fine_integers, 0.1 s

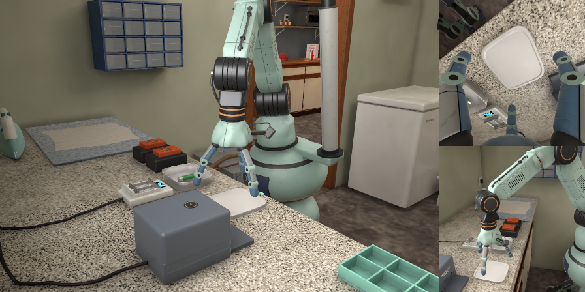R 393 302 64, 0 -1 -100, 87 49 -1, 142, tips 0 -82 147, 71 41 146, -71 41 146. Camera 883 924 399, -56 -77 -30, -81 59 0
39255,30156,6449,-15805,-27149,109,14210,0,-8207,14675,7131,4118,14630,-7149,4139,14641

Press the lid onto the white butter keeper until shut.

39203,30139,5384,-15809,-27141,92,14210,0,-8134,14719,7119,4060,14636,-7145,4124,14649
